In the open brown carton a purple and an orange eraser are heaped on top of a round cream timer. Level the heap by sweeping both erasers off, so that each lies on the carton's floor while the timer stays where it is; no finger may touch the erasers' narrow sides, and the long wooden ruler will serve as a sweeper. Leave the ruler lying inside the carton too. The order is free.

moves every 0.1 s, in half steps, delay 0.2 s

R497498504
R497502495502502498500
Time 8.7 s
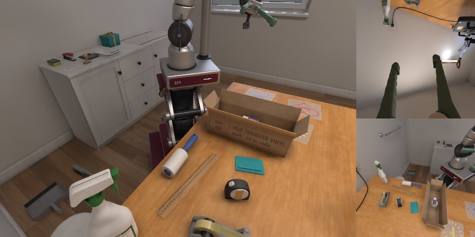C537 R567529425483507402593535486096e525457505

R493510483505504495500
R482524459508510489500
R472538433513516484500
R462560407520522475500
R455580389524528467500
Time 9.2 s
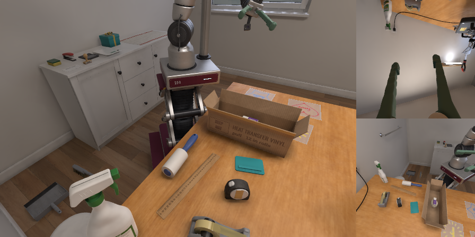C537 R564533418478512403594531483096e526458503

R452596387522532463500
R453610389523534459500
R457616400524532453500
R456622410523532445500
R459622418522532441500
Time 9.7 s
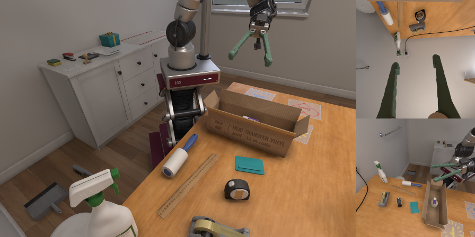C537 R551561386460544420590502456096e538465484

R462618425522532441500
R463612431522532439500
R463606439520530438500
R464604448518530436500
R469602456516530436500
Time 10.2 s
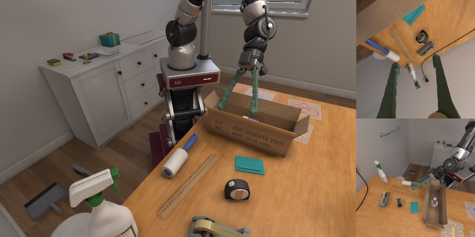C537 R541590367469574441567473431096e539472465

R475594468514530437500
R475590478514532439500
R478580486513530445500
R481570491514530452500
R483558495515530456500
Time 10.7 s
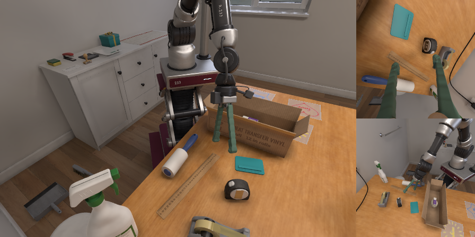C537 R533616357500590457522458412096e522483441

R482548497517530458500
R480542499521530459500
R478538500527532460500
R477532504528530462500
R481526507528526464500
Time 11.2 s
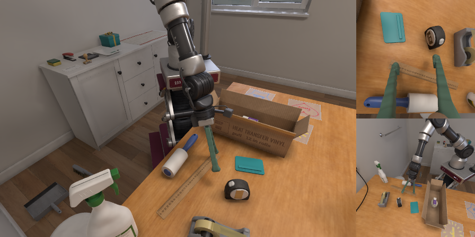C537 R528631355525592468482472406096e487497427

R487518508523518471500
R491510507517510481500
R497504506510504489500
hold
hold
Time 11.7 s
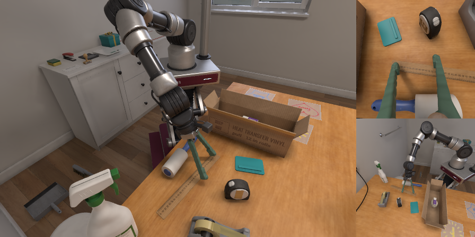C537 R524636356543588482460501408096e456519425

hold
hold
hold
R499496504
hold
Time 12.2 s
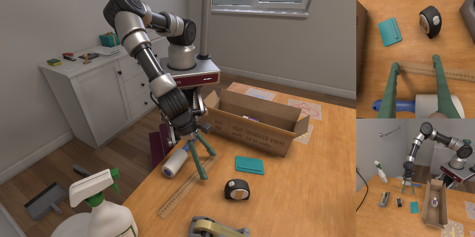C537 R524636356543588482460501408096e456520425

R499496504
hold
hold
hold
R502504502
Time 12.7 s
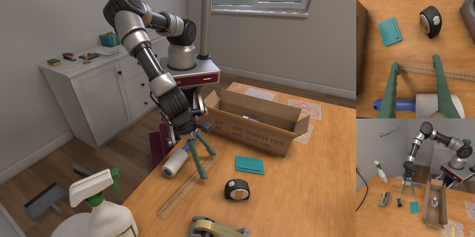C537 R524636356543588482460501408096e456519425

R502508502
R502510502
R502508502498502502500
R504508503
R504508503
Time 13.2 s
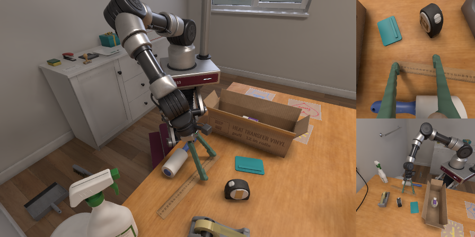C537 R524638356543588482460500408096e457520424

R502510502
R500510502
R499498504
hold
hold
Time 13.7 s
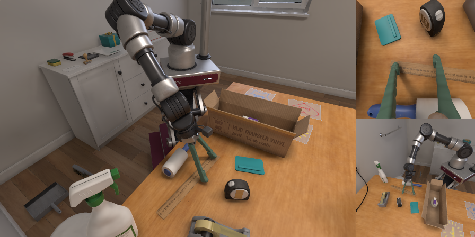C537 R524640356543588481460500408096e458521424

hold
hold
hold
hold
R500504502500502500500
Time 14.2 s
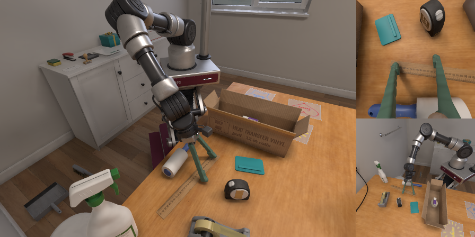C537 R524640356543588481460500408096e458521424

R498508500500506500500
R492508485498520500500
R487508468498532500500
R483508457498538500500
R475506451498542502500
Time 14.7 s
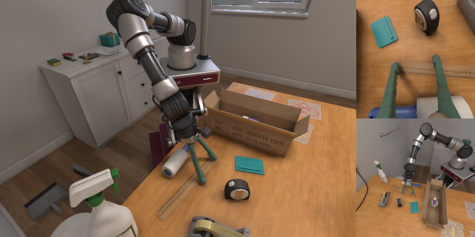C537 R523641354541588478451501413096e459520423

R470506449498544502500
R466506450498546502500
R457506453498548502500
R450506455498546502500
R446506461498544502500
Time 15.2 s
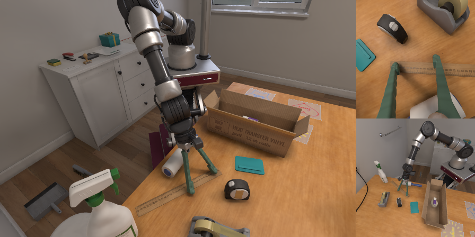C537 R516641341530588464422501437096e469516421

R442506468500544502500
R441506476500542502500
R444506481500536502500
R447506487500532502500
R455506493500526502500
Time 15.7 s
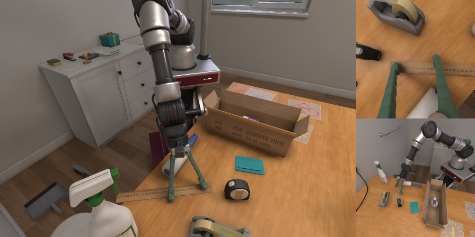C537 R502640332515588455404501471096e480513419

R472506497500516502500
hold
R493506503
hold
R495504503
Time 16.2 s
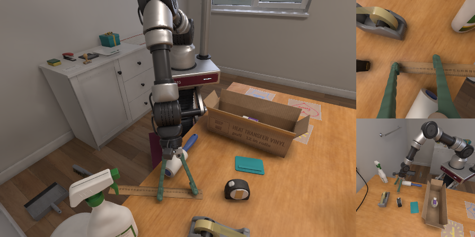C537 R495640330508588453401501485096e484512418

R495488503
R493468505500500502494
R487438506493494505496
R476424512488486510489
R455436517481476519500
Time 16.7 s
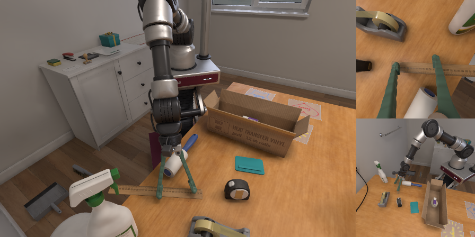C537 R494636330507588453401500485090e484510420

R439462525474468524481
R429480527469462527500
R428486529467460529490
R428488529465458531500
R430490529467458531491
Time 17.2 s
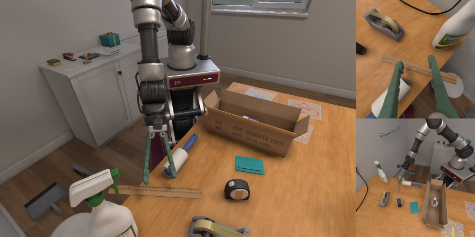C537 R478624336506575434414471459063e476498429

R429496527467458529500
R429500527467458529493
R430506529467460529500
R434510530465460529496
R437516528465458529500
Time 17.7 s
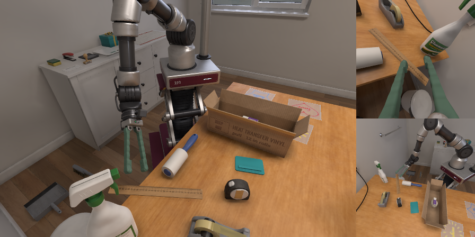C537 R461623343515557419443438446048e463502431

R434524530467458529500
R439526529467460529500
R445528526470464525497
R456524523476472520500
R473516516484480514500
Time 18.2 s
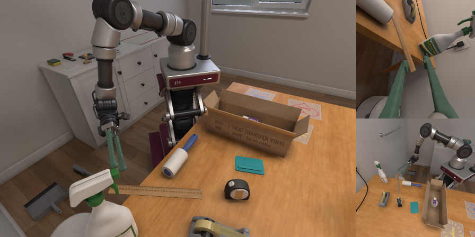C537 R444629350535538414484412455041e445520432

R489506508491490507500
hold
hold
hold
R503508494
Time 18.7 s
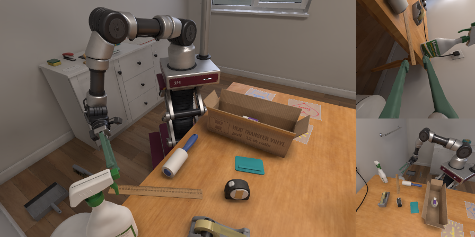C537 R439632353542533416497407463041e438531433

R508518487
R518528477
R521530469
R522524463
R522514463
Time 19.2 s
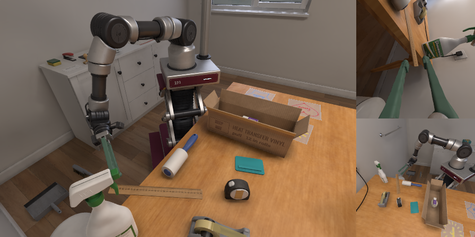C537 R442638347542533416497407463041e439537431

R519506469
R514502476500500500460
R506494487
R502492498
R501492504
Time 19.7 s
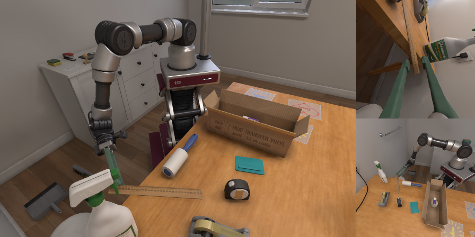C537 R447640339543533416497407463024e443540427

hold
hold
R500498502
R500494502
R501482504502500500500
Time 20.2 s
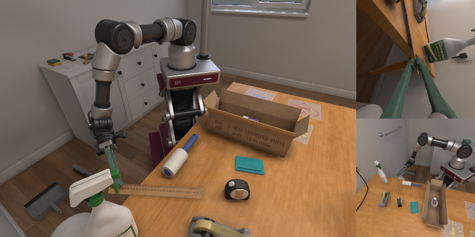C537 R447639339542533416497407463002e443539427

R503462507504502501500
R507432509508504501500
R510406512510506500500
R515392519514508500500
R522386526518514501500
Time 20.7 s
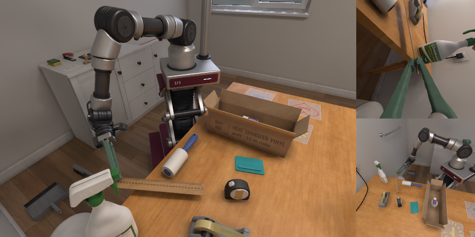C537 R448626341539537416496409458002e447523429

R534394538524520502500
R547400550528526503500
R557414562530530503500
R566430569532534503500
R569448574532538503500
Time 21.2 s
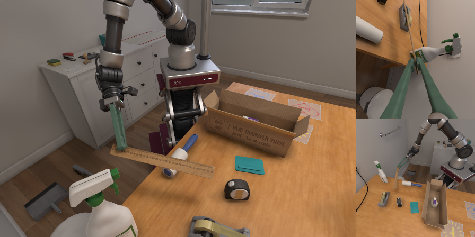C537 R456601349523554419488419443002e463492439

R572460579532538503500
R576462583534538503500
R579458586536536502500
R585454587538532500500
R587448587538526500500
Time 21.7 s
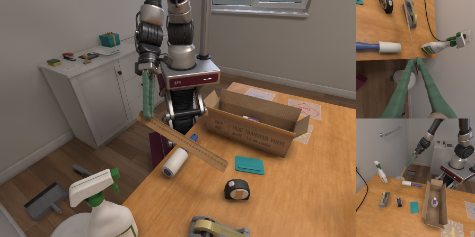C537 R476588370495576435468437429002e493466461

R587442587539522498500
R586438583537516496500
R588432581539510494500
R588430579540504492500
R589426577540500488500
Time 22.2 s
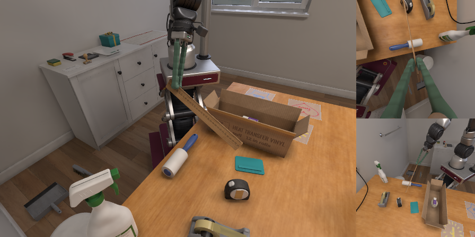C537 R501571394485594469451466420002e503456489

R585428577538500488500
R576436579536500490500
R564454581530500491500
R537484581521502493500
R511514581515502496500
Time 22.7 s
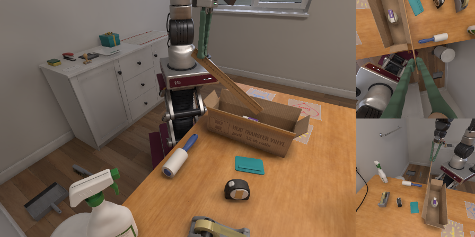C537 R522554414494600500449497414002e504455497

R492536576506502499500
R481546568500504502500
R475550565497504504500
R474548561
R478540549498502502500
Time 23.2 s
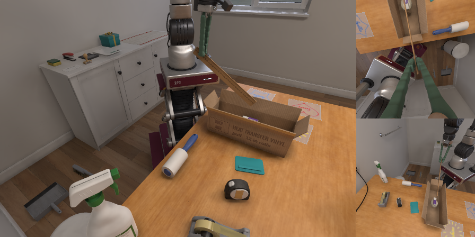C537 R521562432494600506446502416002e503454505

R484528536
R493512521500502502500
hold
hold
hold
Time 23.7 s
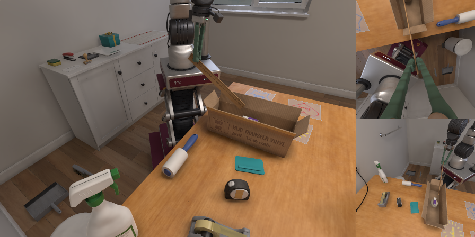C537 R517571442492600505445500417002e503454512

R493512495
R490524486498500498500
R499528480
R512522476
R531510473
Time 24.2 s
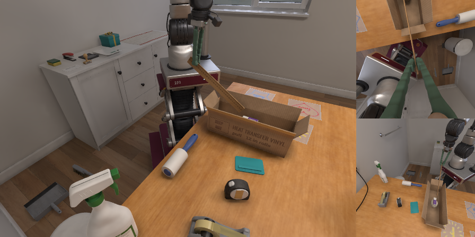C537 R516574439493600505445500417002e503454508

R545502471
R551498470
R551498470
R551498470
R549498472
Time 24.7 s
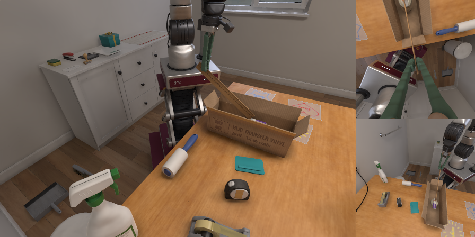C537 R526577431493600504445500417002e505455496

R542504478
R527512486
R500514502
R472510520
R454502531
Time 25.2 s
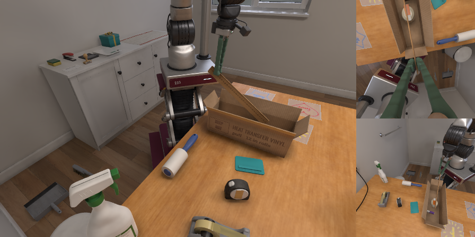C537 R536579424493600504445500417002e509457486

R448498536
R448498536
R450498534
R459492530
R470484521
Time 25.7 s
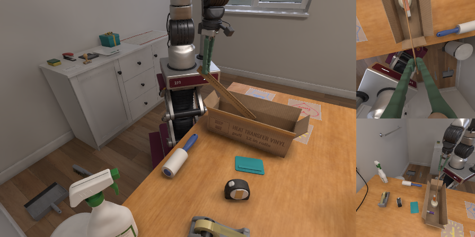C537 R523580433494600504445500417002e505455496

R495474507
R521468493
R554478478502500498500
R576494470504498499500
R585502465505498497500
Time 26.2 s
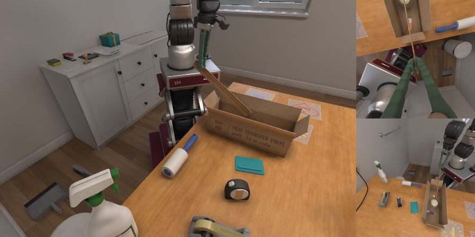C537 R523575433493600504445500417002e504455501

R589502464503498496500
R587500465503498496500
R584500467503498496500e543530408
R567502472
R545500483501500496500
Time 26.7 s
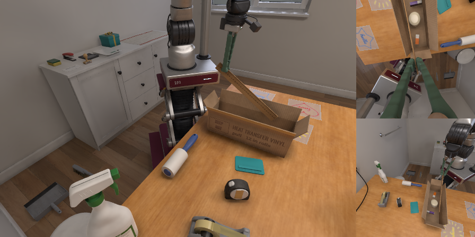C537 R548575422495599509447504416002e512459481

R521498493
R506498501
R502498502
hold
R500496500500500502500
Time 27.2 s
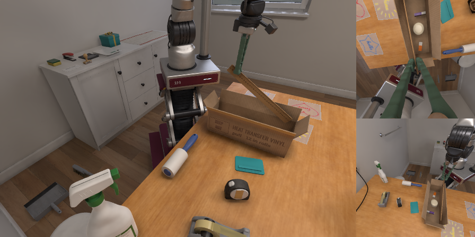C537 R554575419496600509447506416002e515460477

R508492489503500509500
R516488476507500517500
R524484463512500526500
R530480454513500531500
R532478453513502532500
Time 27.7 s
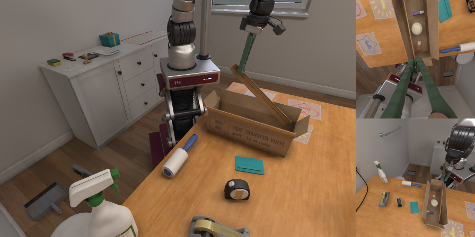C537 R558573414484598515446504416002e521465468

R532476453513502532500
R527480460512500528500
R519486471511500522500
R508490487
hold
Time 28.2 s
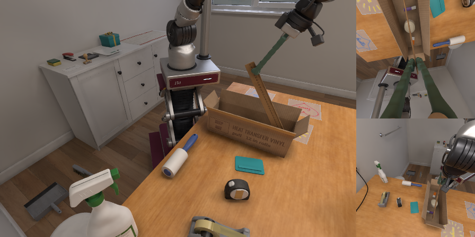C537 R566568401459587527445500417002e538482450

hold
hold
R496514501500500502500
R488528500
R481534503
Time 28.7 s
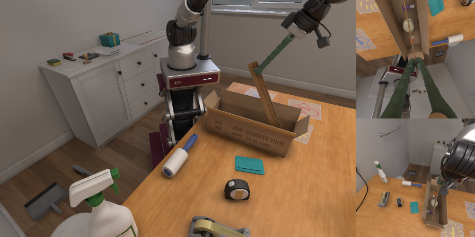C537 R566568400458587527445499417002e539483449

R475530506
R467518515
R464504524
R467494527
R476484522
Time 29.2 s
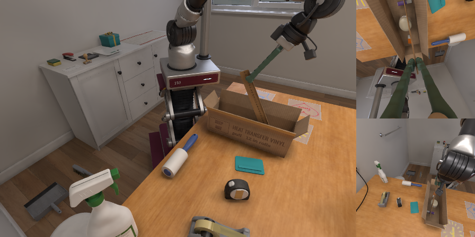C537 R559575402458586527445499417002e537482449

R495470517
R514462516499500496500
R522470528494500489500
R518486541488500484500
R513498545489500482500
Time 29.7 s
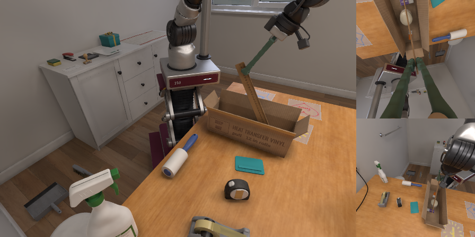C537 R558569408461589525445499417002e532474456

R510502536490500484500
R505502521495502491500
hold
hold
R500500502
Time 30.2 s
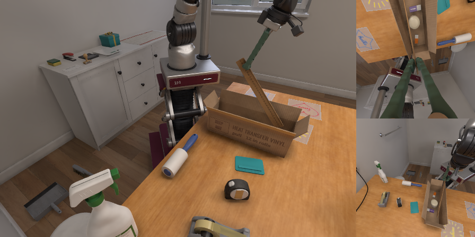C537 R560569415471594519444499417002e528468465

R499502504
R495514507497500493500
R492530511496500485500
R485548516494500475500
R483562517491500468500
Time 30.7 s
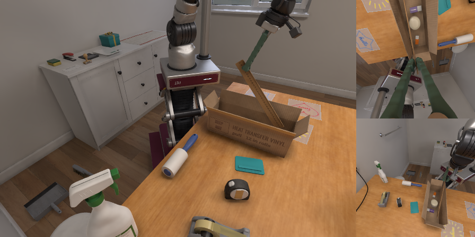C537 R560573416475595518444501417002e526467466

R483570519491500468500
R485570518493500470500
R488570514494500477500
R491564509494502487500
R493564507497500493500
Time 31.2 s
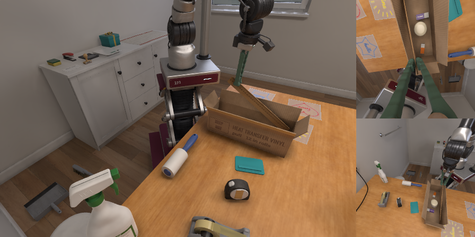C537 R556592420501599511445509417002e517464468

R493566507499498494500
R484568510
R478566513498498498500
R480564513500496500500
R484562512
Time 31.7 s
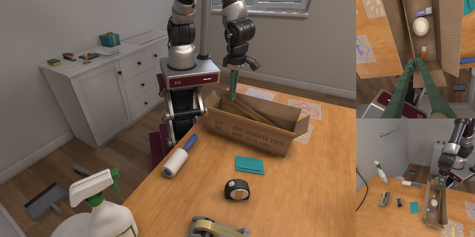C537 R552610422506599509447511416002e518470457

R489556508502498500500
R491550509500498500500
R493544507500498500500
R495540505500498500500
R497536504500498502500
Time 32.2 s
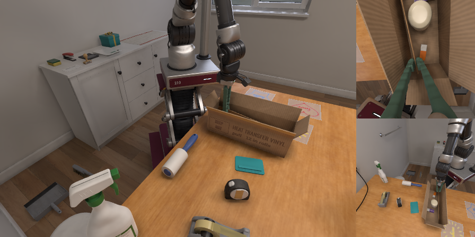C537 R549625424507599510449512415002e521478446

R497534504500498502500
R497534504
R495530503500498500500
R497516504
hold
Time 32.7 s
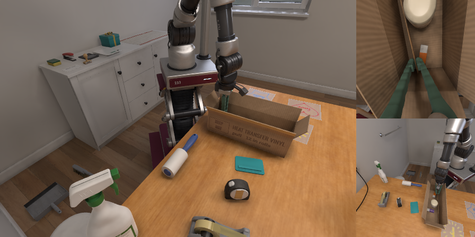C537 R548634424506599510450512414002e523484441

hold
R500498502
hold
hold
hold
